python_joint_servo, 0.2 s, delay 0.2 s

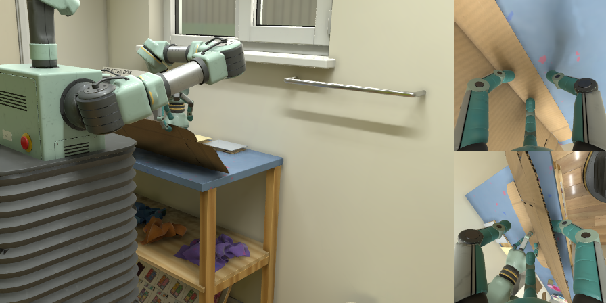R joints 108 18 -89 119 -132 113 114, 455 -23 175, 39 -1 -92, -58 77 -25, 73, tips 0 -45 147, 38 21 146, -38 23 147. L joints 85 21 -87 75 -130 111 17, 581 113 21, -1 0 -100, 100 -1 -1, 61, tips 0 39 147, 33 -19 147, -33 -19 147. Torso joints 261. Base. Camera -593 -1152 483, 73 63 -26, 66 -75 2
right.servo_j([1.878, 0.314, -1.549, 2.070, -2.307, 1.974, 1.987])
right.gripper.move(0.073)
right.move_thumb(0.000, -0.045, 0.147)
right.move_index(0.038, 0.021, 0.146)
right.move_middle(-0.038, 0.023, 0.147)
left.servo_j([1.490, 0.362, -1.512, 1.304, -2.277, 1.936, 0.298])
left.gripper.move(0.061)
left.move_thumb(0.000, 0.039, 0.147)
left.move_index(0.033, -0.019, 0.147)
left.move_middle(-0.033, -0.019, 0.147)
torso.move(0.261)
base.move(0.000, 0.000, 0.000)

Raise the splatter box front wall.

right.servo_j([1.877, 0.314, -1.549, 2.068, -2.307, 1.973, 1.986])
right.gripper.move(0.071)
right.move_index(0.035, 0.021, 0.146)
right.move_middle(-0.039, 0.023, 0.147)
left.servo_j([1.490, 0.361, -1.513, 1.303, -2.275, 1.935, 0.298])
left.gripper.move(0.063)
left.move_thumb(0.000, 0.039, 0.146)
left.move_index(0.031, -0.019, 0.147)
left.move_middle(-0.037, -0.021, 0.148)
